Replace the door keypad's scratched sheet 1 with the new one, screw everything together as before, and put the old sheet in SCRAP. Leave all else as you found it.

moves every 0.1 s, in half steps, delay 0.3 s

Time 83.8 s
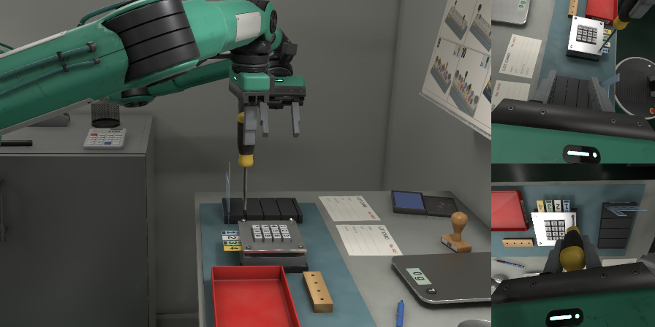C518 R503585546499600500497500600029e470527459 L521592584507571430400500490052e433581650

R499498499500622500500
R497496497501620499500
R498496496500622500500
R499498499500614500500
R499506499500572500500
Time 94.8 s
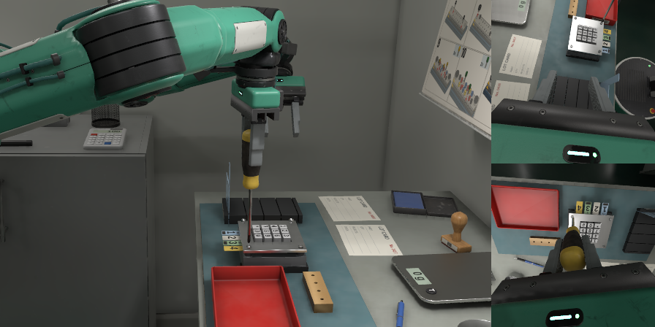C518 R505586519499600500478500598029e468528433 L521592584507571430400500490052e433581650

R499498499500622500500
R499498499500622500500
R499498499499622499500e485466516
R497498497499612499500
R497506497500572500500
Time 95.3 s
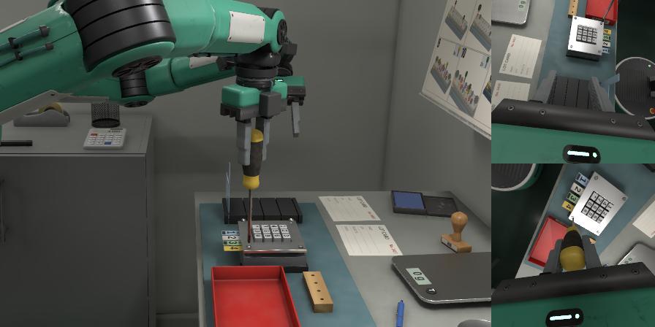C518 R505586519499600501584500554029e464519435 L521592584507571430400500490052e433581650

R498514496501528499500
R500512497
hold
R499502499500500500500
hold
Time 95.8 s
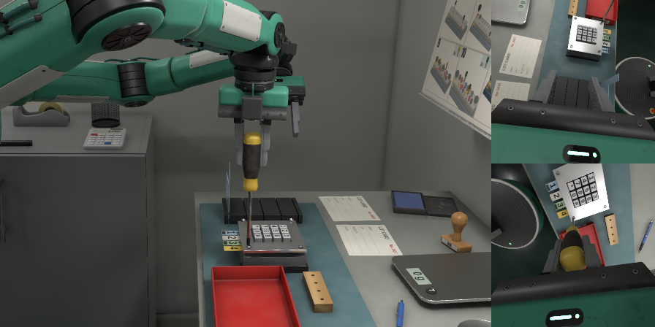C518 R505587519501600501600499492029e462514437 L521592584507571430400500490052e433581650

R499502499500492500500
R499502499501450501500
R499502499503406500500
R498502496503382500500
R498502496503376500500
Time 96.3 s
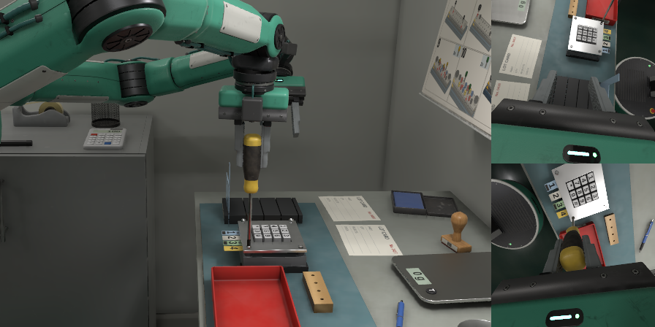C518 R505587519500600501600500497029e463515437 L521592584507571430400500490052e433581650

R500502497501376501500e515534493
R499502499501376501500
R499502499501376499500
R497502497503376500500
R500502497503376500500
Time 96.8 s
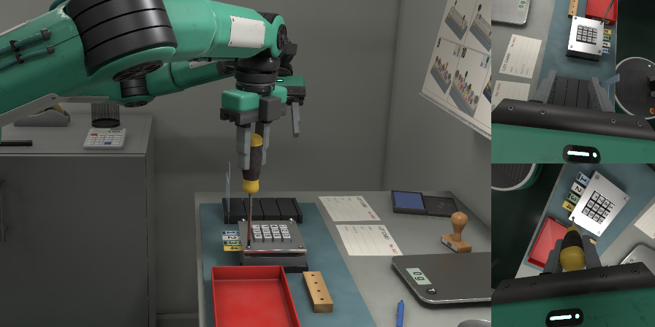C518 R505587519498600500553500585029e467524435 L521592584507571430400500490052e433581650

R500502497503376500500
R500502497503376500500e508526497
R500502497503376500500
R500502497503374500500
R500502497503374500500
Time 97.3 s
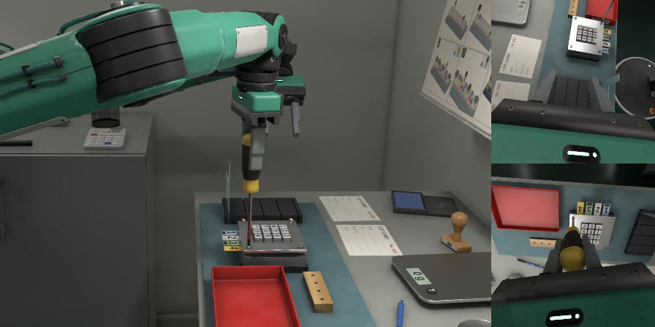C518 R505587518498600499448500585029e470531433 L521592584507571430400500490052e433581650

R500502497503376500500
R499502499503376500500e507520501
R499502499501376501500
R499502499501376501500
R500502497501376501500
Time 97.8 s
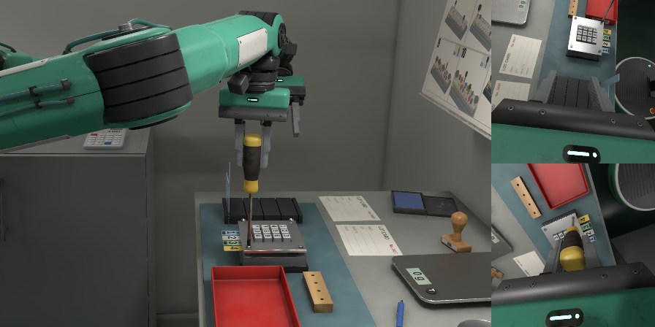C518 R505587518500600498400500502029e471536433 L521592584507571430400500490052e433581650

R500502497501376501500
R499502499501376501500e504520498
R499500499501384501500
R499492499501426499500
R500484497501478499500
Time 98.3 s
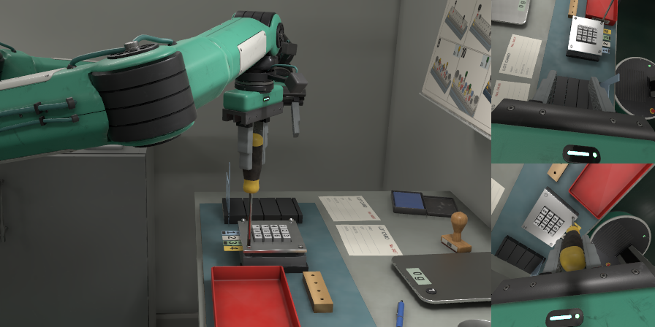C518 R505587518501600499463499407029e472541432 L521592584507571430400500490052e433581650

R500484497501542499500
R497492497500592500500
R497498497500616500500e497482509
R497498497500622500500
R497496497501622499500
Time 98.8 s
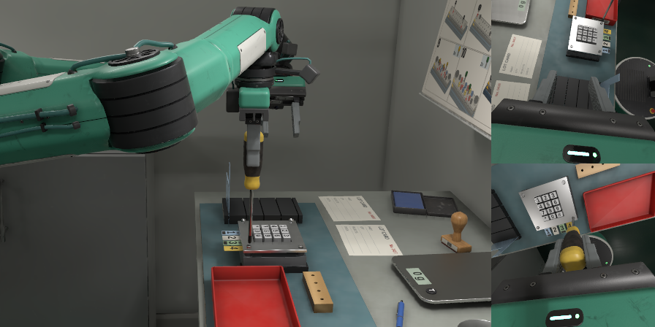C518 R506585518502600499483500401029e472540432 L521592584507571430400500490052e433581650

R496498499500620500500
R499498499499622499500
R499498499499622499500e494478506
R496496499500622497500
R496498499501622499500
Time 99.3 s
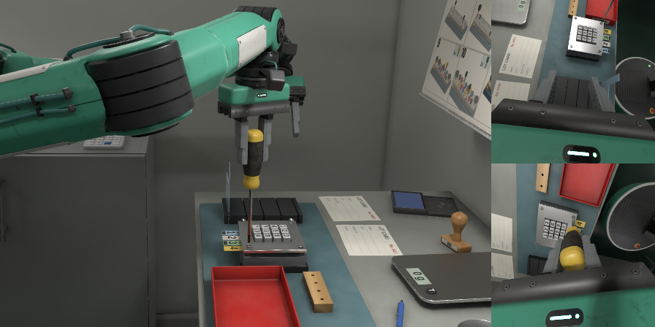C518 R505585518500600498405500470029e471536433 L521592584507571430400500490052e433581650

R497498497500622500500
R499498499500622500500e493478507
R499498499499622499500
R499496499499622499500
R499496499500622497500
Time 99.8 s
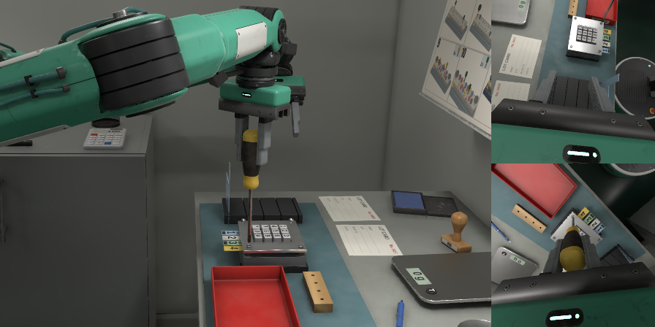C518 R505585518499600499423500564029e470531433 L521592584507571430400500490052e433581650

R499498499501622499500
R497498497500620500500e489472509
R497498497500622500500
R499496499499622499500
R497498500499622499500
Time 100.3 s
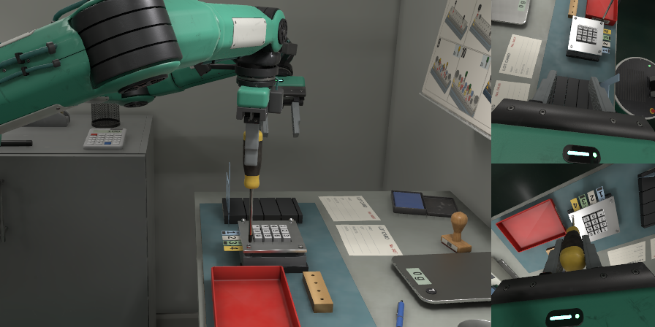C518 R505585519499600501533499595029e466523434 L521592584507571430400500490052e433581650

R499498499500622500500
R499498499501614499500
R498506496500572500500
R497514497500528500500e500496511
R499512499
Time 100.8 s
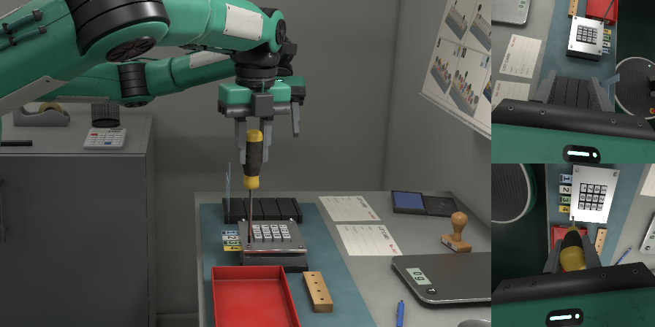C518 R505586519500600501599500514029e462514437 L521592584507571430400500490052e433581650

hold
hold
R499502499500450500500
R499502499501402501500
R498502496501378501500
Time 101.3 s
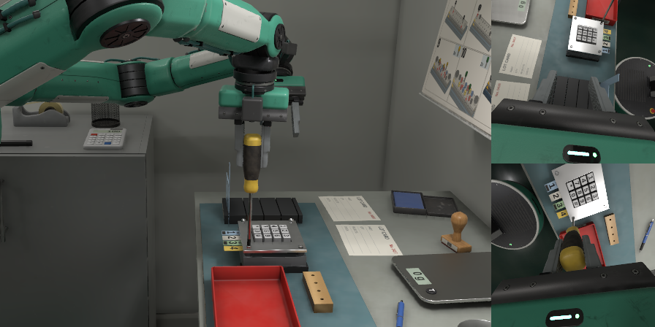C518 R505587519500600501600500492029e462513438 L521592584507571430400500490052e433581650

R498502496503376500500
R498502496503376500500
R500502497501376501500
R500502497501376501500e514532497
R497502497503376500500
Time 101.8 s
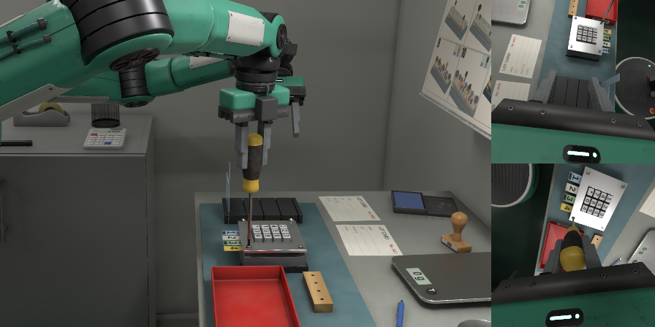C518 R505587519499600501577500564029e465520435 L521592584507571430400500490052e433581650

R497502497503376500500
R500502497503376500500
R500502497501376501500
R500502497503376500500e510526498
R500502497503376500500
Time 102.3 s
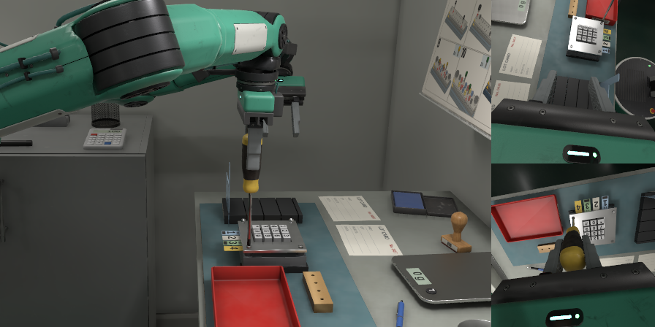C518 R505587518498600499478501598029e468528434 L521592584507571430400500490052e433581650

R500502497503376500500
R500502497503376500500
R500502497501376501500
R500502497501376501500e504520496
R500502497503376500500
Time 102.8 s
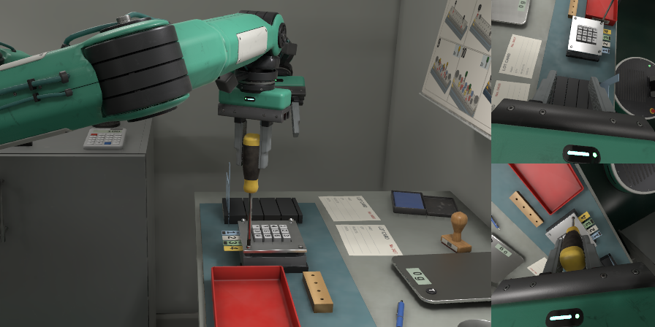C518 R505587518500600497401500514029e471535433 L521592584507571430400500490052e433581650

R499502499503376500500
R499502499501376501500
R499502499501376501500
R500500497501384501500e504518498
R500492497500424500500
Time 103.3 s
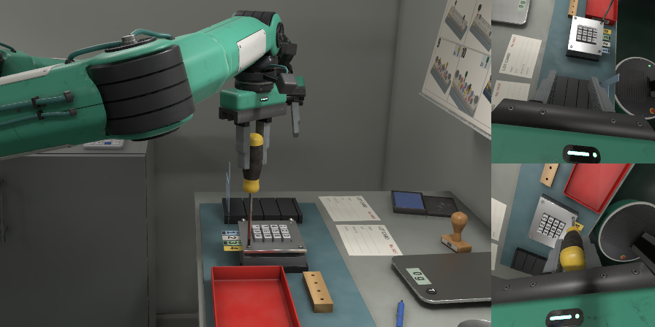C518 R505587518502600498443500418029e472540432 L521592584507571430400500490052e433581650

R500484497501478499500
R497484497500544497500
R497492497500594500500
R497498497500616500500
R499498499500620500500e496480507
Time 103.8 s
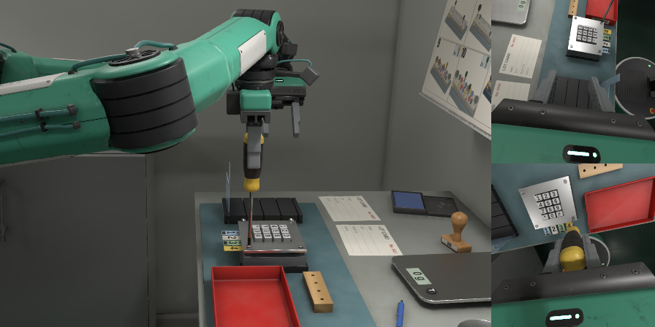C518 R506586518502600500500500400029e472540432 L521592584507571430400500490052e433581650

R497496497500622497500
R496496499500622497500
R496498499500622500500
R499498499500622500500
R499498499500622500500e494480506
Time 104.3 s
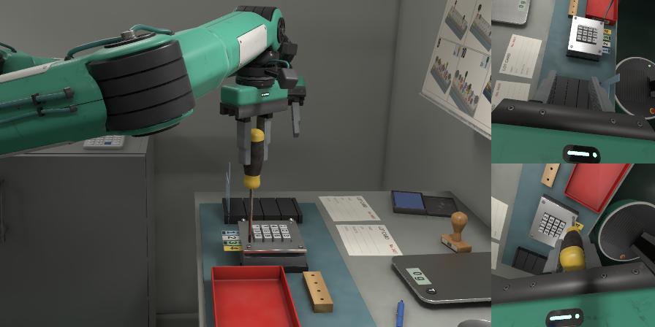C518 R505585518501600498413500450029e471536433 L521592584507571430400500490052e433581650

R497498497500622497500
R497496497500620497500
R497498497500620500500
R499498499500622500500e493478507
R497498500499622499500
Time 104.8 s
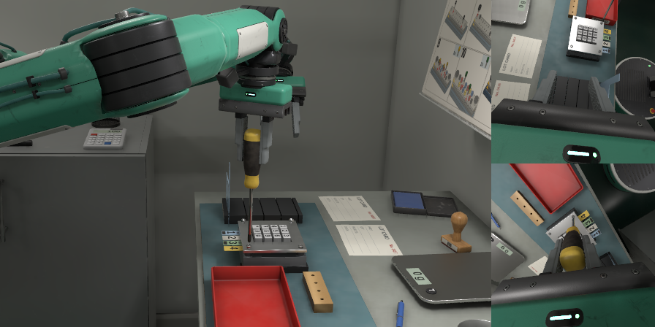C518 R505585518499600498416500555029e469530433 L521592584507571430400500490052e433581650

R497496500500622497500
R499498499500622497500
R500498497500622500500e489472509
R499498499500622500500
R497496500500622500500
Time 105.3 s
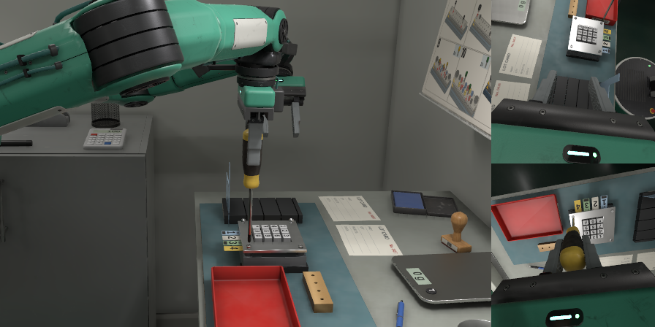C518 R505585519499600500511500599029e467524434 L521592584507571430400500490052e433581650

R496498499499622499500
R497498497499622499500
R499498499501614499500
R500506497501572499500
R498514496500528500500
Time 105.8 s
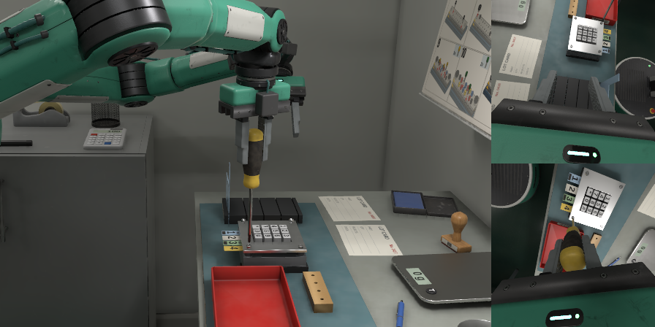C518 R505585519500600501594500535029e463515436 L521592584507571430400500490052e433581650

hold
R499504499
hold
hold
R499502499500450500500
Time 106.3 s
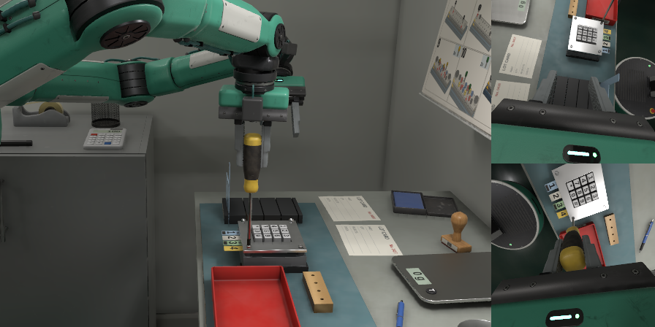C518 R505587519500600502600500492029e462513437 L521592584507571430400500490052e433581650

R499502499501402501500e515530493
R498502496501378501500
R497502497503376500500
R497502497501376501500
R500502497501376501500
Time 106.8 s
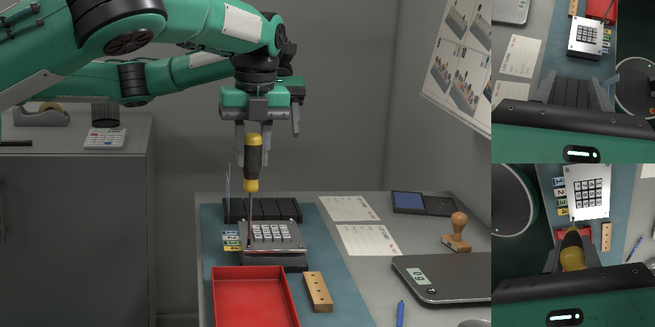C518 R505587519500600501597500525029e463516437 L521592584507571430400500490052e433581650

R498502496501376501500
R498502496503376500500e513530495
R498502496503376500500
R499502499501376499500
R500502497500376500500
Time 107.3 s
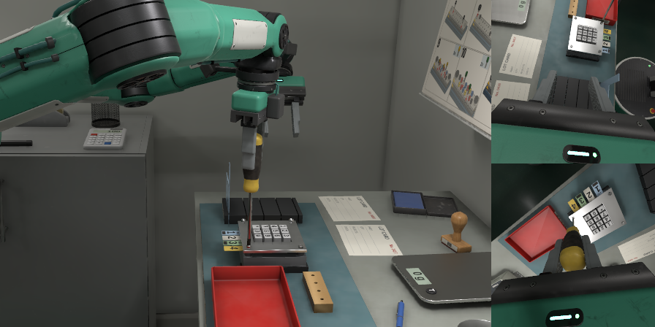C518 R505587519498600500511500599029e468526434 L521592584507571430400500490052e433581650

R500502497501376501500
R500502497503378500500
R500502497503376500500e507524496
R500502497503376500500
R500502497501376501500
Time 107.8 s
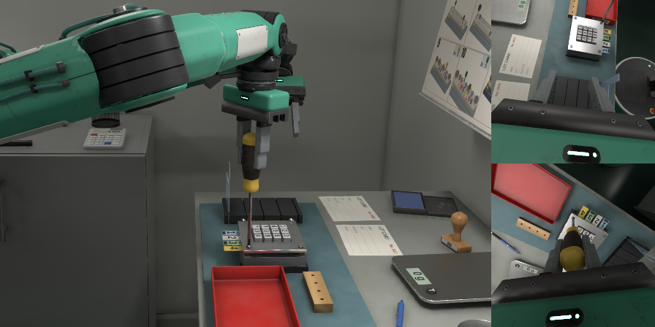C518 R505587518499600497416500554029e470533434 L521592584507571430400500490052e433581650

R500502497501376501500
R500502497501376501500e506522497
R499502499503376500500
R499502499503376500500
R499502499501376501500
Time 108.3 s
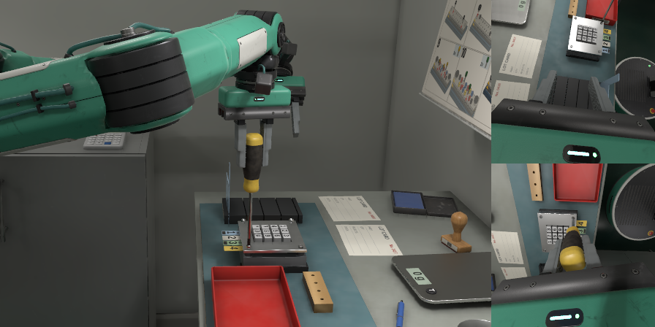C518 R505587518501600497414499450029e472538433 L521592584507571430400500490052e433581650

R500500497501384501500e504518498
R499492499500426500500
R499484499501478499500
R497484497501542499500
R497492497500592500500
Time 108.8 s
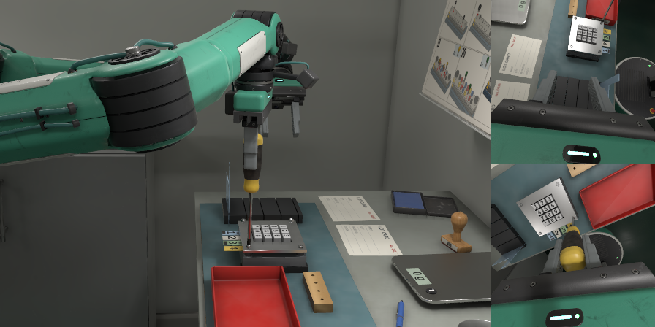C518 R505587518502600499500499400029e472541432 L521592584507571430400500490052e433581650

R497498497500618500500
R499498499499622499500e496480507
R497496497499622499500
R497496497501622499500
R497498497501620499500
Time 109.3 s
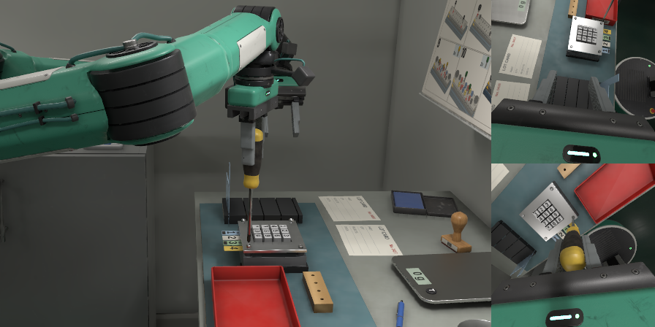C518 R505585518502600499443500418029e472538432 L521592584507571430400500490052e433581650

R497498497500622500500e494480506
R497498500500622500500
R497498500499622499500
R497498497499622499500
R499498499500622497500e492476506
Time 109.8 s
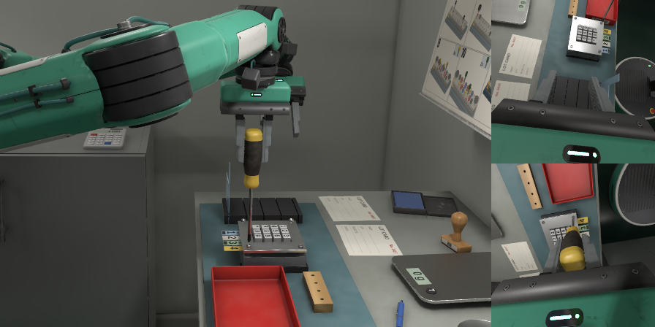C518 R505585518499600498401500514029e470532433 L521592584507571430400500490052e433581650

R499496499500622497500
R496496499500622500500
R497498497500622500500
R499498499500622500500e490474507
R499498499499620499500
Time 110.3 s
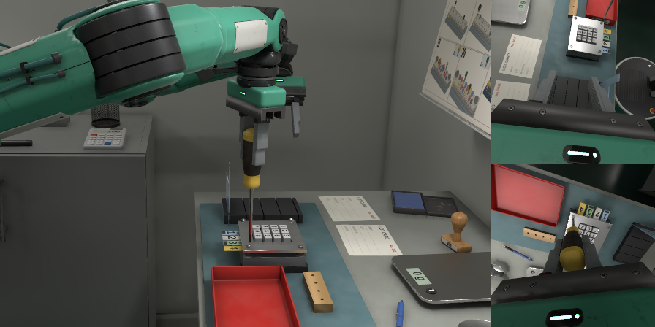C518 R505585518499600499457500591029e468527434 L521592584507571430400500490052e433581650

R499496499499620499500
R499498499499622499500
R499498499501622499500
R499498499501622499500e483464517
R499498499500614500500
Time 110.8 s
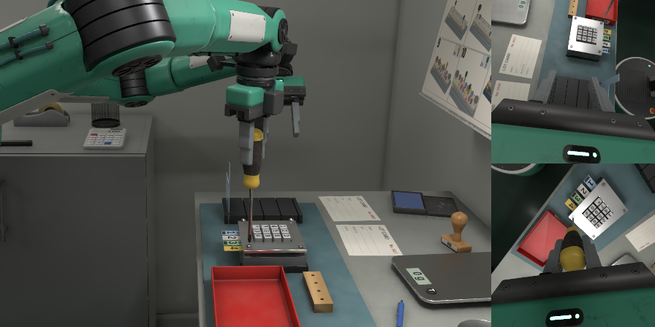C518 R505585519499600501570500572029e464518435 L521592584507571430400500490052e433581650

R499506499500574500500
R497514497500528500500
R498512496
hold
hold
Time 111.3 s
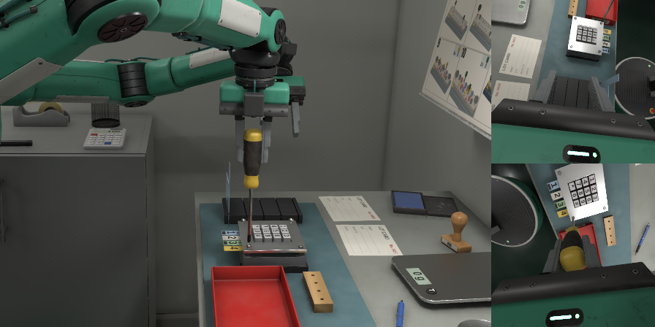C518 R505586519501600502600500493029e461512438 L521592584507571430400500490052e433581650

R499502499500450500500
R499502499500402500500
R498502496501380501500
R498502496501378501500
R498502496501376501500
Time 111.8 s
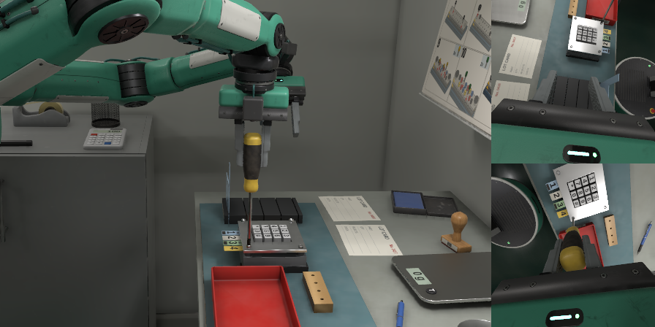C518 R505587519500600501599500515029e463515437 L521592584507571430400500490052e433581650

R498502496501376501500
R498502496503376500500e514532497
R497502497501376499500
R499502499501376499500
R500502497500376500500
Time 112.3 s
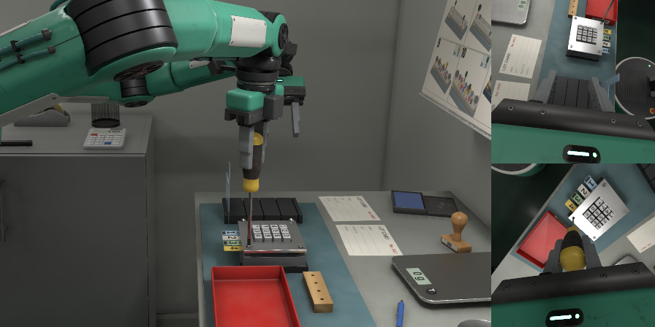C518 R505587519498600500533500595029e467524434 L521592584507571430400500490052e433581650

R500502497501376501500
R500502497503376500500e510524498
R500502497503376500500
R500502497503376500500
R500502497503376500500
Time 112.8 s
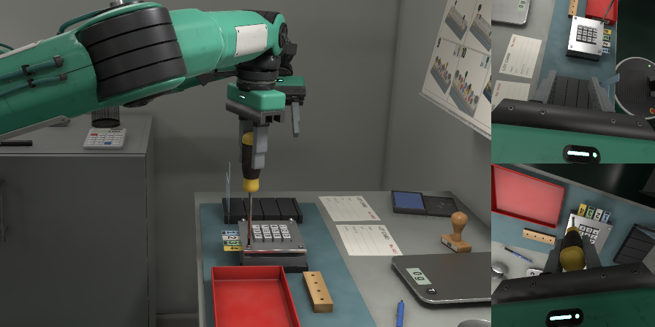C518 R505587518498600498430500572029e469530434 L521592584507571430400500490052e433581650

R500502497501376501500
R500502497503376500500
R500502497503376500500e506522497
R500502497501376501500
R500502500500376500500
